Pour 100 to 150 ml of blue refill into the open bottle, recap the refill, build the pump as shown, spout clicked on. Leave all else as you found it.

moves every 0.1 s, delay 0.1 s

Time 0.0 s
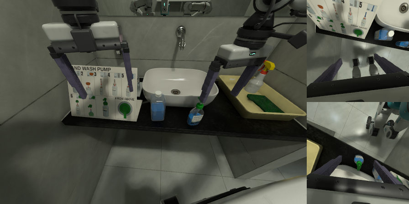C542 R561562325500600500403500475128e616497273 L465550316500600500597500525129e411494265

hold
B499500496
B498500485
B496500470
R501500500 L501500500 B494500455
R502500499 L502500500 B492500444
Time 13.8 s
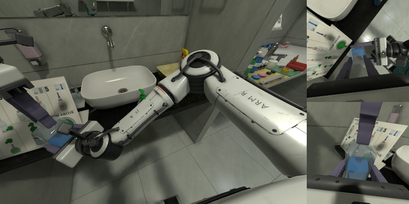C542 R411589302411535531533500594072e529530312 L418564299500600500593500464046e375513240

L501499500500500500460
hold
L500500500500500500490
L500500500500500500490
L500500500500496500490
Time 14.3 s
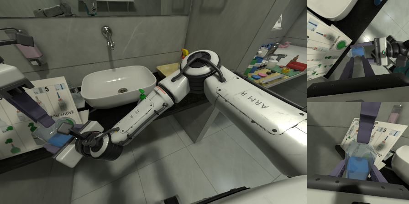C542 R411589302411535531533500594072e529530312 L418564299500600500593500464031e375513240

L500499499500489500500
L501499500500477500500e501494498
L500499500500463500500
R500500500500503500500 L500499500500454500500
R500500500 L500500500500450500500e502493497
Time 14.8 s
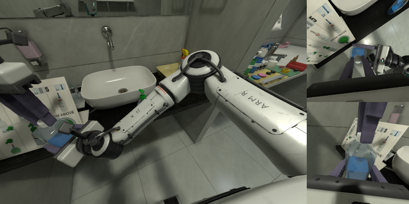C542 R411589302411535530532500595072e530530312 L418565299500600500600500505031e375511239

L500499500500448500500
L501498500500448500500
L500499500500448500500e502493497
L500499500500448500500
L500499500500449500500
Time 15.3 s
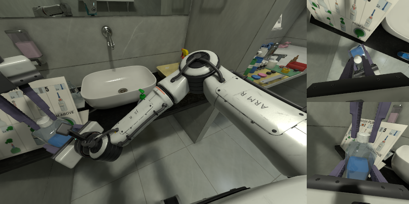C542 R411589301412535531534500594072e529530311 L418564299500600500551500586031e376508238

L500499500500449500500e502492496
L500499500500448500500
L500499500500448501500
L500499500500448500500e504491496
L500499499500448500500
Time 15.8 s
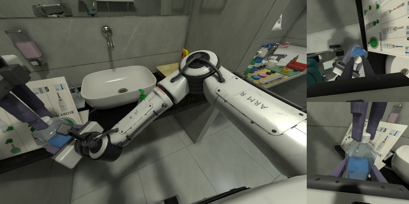C542 R411589301412535531534500594072e529530311 L418564299500600500456500590031e378504236

L500498499500449501500
L501499500500449501500e504490497
L500499500500448500500
L500499499500448500500
L500499499500449500500e506489496
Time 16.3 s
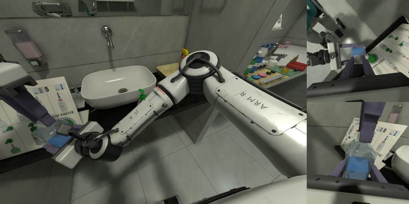C542 R411589301412535532533500594072e529531311 L418564299500600500401500513031e380499235

L501499500500449500500
L501499500500448500500e501498500
L500499500500448500500
R500500500500500500500 L500499499500448500500e499502500
L501499499500448500500
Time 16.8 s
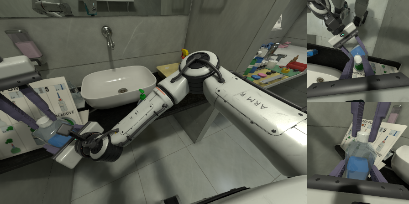C542 R411589301412534532534500594072e529531311 L418564299500600500435500424031e382496233

L500499500500450500500e500501501
L500499500500452500500
L500499500500460500500
R500499500 L500499500500472500500
L500499500500484500500
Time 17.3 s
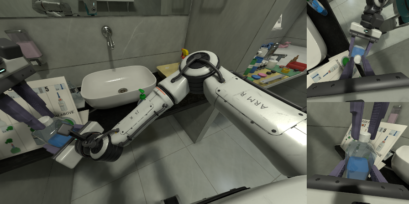C542 R411589302411534532534500594072e529531312 L418564299500600500514500401031e382495233

hold
L500499500500499500500
hold
hold
L501499499500500500510
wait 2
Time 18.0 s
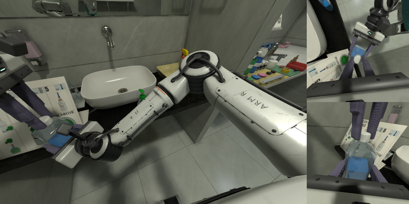C542 R411589302411534532533500594072e529531312 L418564299500600500524500403031e382495233

L500499500
hold
L500500500
L500500500500504500500
L500500500500510500500
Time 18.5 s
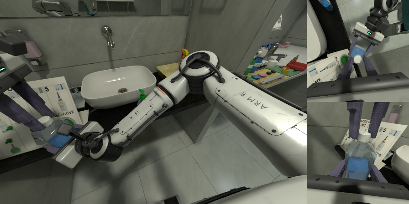C542 R411589302412534532534500594072e529531312 L418563299500600500524500403041e382495233

R500499500500499500500 L500500500500521500500
L500501500500533500500
L500500500500542500500
L500500499500547500500
L500500500500549500500e496507503
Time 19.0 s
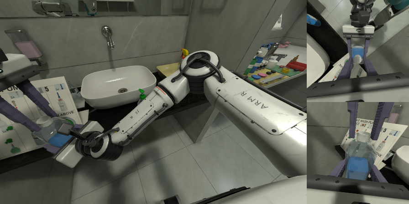C542 R411589302411534531533500594072e529531312 L418564299500600500475500403041e380498234

L500500500500550500500
L500500500500550500500
L500500500500549500500
L501500500500549500500e498506502
L500500500500550500500
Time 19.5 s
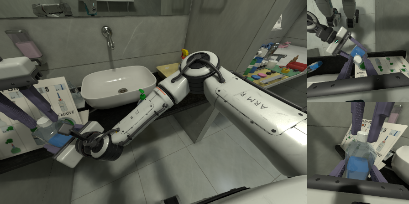C542 R411590302411534531533500594072e529531312 L418564299500600500407500464041e378503236

L500499500500550500500
L500500500500549500500e497506502
L500500499500549500500
L500500500500550500500
L500500500500550500500e498506502
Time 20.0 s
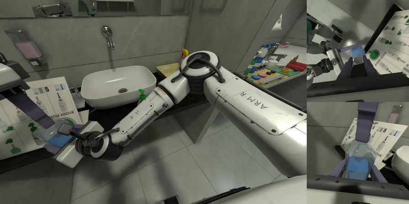C542 R411589302411534531533500594072e529531312 L418564299500600500416500555041e377507237

L501500500500550500500
L501500499500548500500
L500500500500545500500e499504501
L500500500500537500500
L500499500500526500500
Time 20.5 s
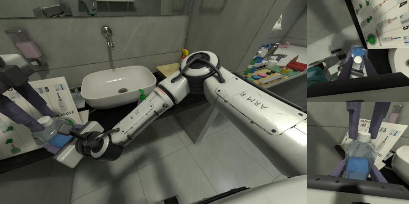C542 R411590302411534531533500594072e529531312 L418564299500600500493500600041e376510239

L500500500500515500500
hold
L500500500500501500500
hold
hold
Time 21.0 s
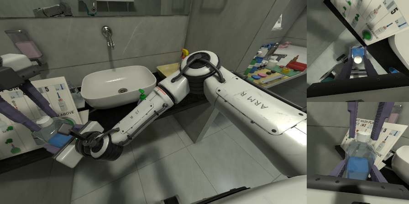C542 R411589302411534531533500594072e529531312 L418564299500600500520500598041e376511239

L501500499500500500460
hold
hold
hold
hold
L500500500
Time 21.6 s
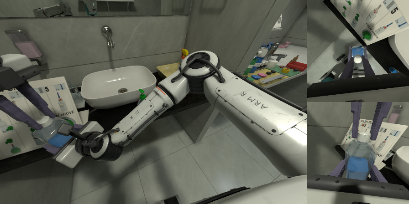C542 R411589301411534531533500594072e529531312 L419564299500600500520500598031e376511239

L500500500500496500500
L500500500500489500500
L500499500500478500500
L500499499500467500500
L500499499500458500500e502492497
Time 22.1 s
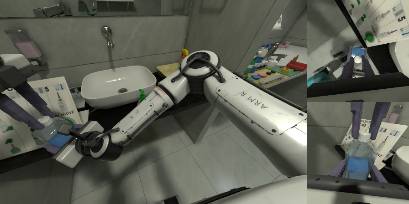C542 R411589302411534531533499595072e529531312 L419564299500600500502500600031e376511239

L500500499500453500500
L500500500500450500500
L500500500499450500500
L500499500499450500500e503491497
L500499499500450500500
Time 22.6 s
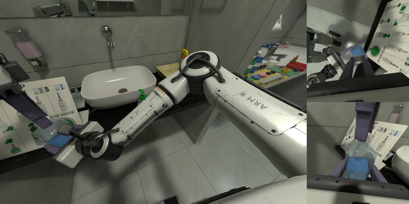C542 R411590302411534531533500595072e529531312 L419564299500600500418500557031e376508238

L500499499500450500500
L500500499499450500500e503492497
L500500499499450500500
L500499499500450500500
L500499499500450500500
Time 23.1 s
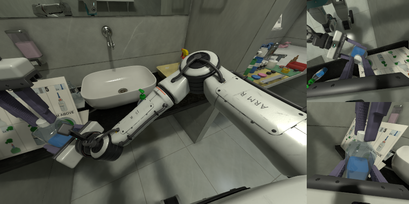C542 R411589301411534531533499595072e529531312 L418564299500600500406500466031e378503236

L500499499499450500500e505490498
L501499500499450500500
L501499500499450500500
L500500500500452500500e505490497
L500500499500455500500
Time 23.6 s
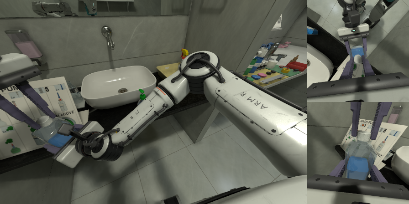C542 R411589302411534531533499594072e529531312 L418563299500600500474500403031e380499234

L500498499500463500500
L500498500500476500500
L500498500500487500500
L500498500
L500498500500499500500
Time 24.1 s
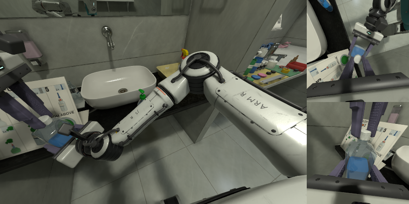C542 R411590302411534531533500594072e529531312 L418563299500600500523500403031e382496233

hold
hold
hold
L500495500
R500499499 L499490500500502500500
L494483500500511500500
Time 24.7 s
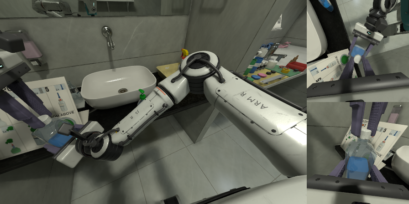C542 R411590302411534531533500594072e529531312 L418562299500600500524500403031e382495233

L487479500500521500500
R501497500 L477478500500533500500e496503495
R501494502 L469479501500544501500e495506495
R503485506500502500500 L465484501500550501500e492511496
R505475510500503500500 L462491501500551501500e491513497
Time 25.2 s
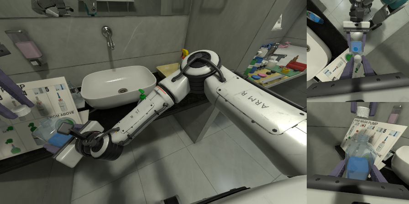C542 R411588302411534531533500594072e530530312 L409551299500600500474500403031e380497231

R507465514500504500500e510468498 L462494501500549501500e492512497
R509458517500504500500e513463496 L464496501500545501500e493511498
R510455519500505501500e515462494 L473498501500534500500e495508499
R510456520500505501500e516465492 L483499501500522500500e498504499
R511460523500505500500e519470493 L492500500500511501500
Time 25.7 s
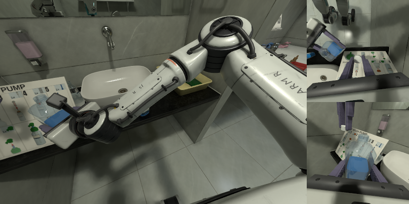C542 R414572309414534536539500592072e536513310 L391548300501600500413500451031e376503230

R514467528500505500500e520476494
R518476535501505500500
R520484540501505500500 L500500500500500500500
R520488541500505501500
R519489538500505501500
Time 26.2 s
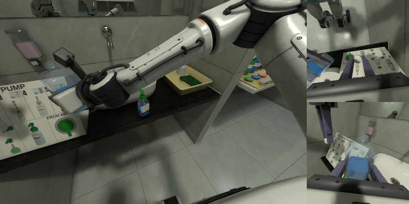C542 R424554327418534545548500588072e547501308 L387547300500600500407500464031e376503230

R515492528500504500500
R510495517
R505497508
R501498503500501500500
R500499500
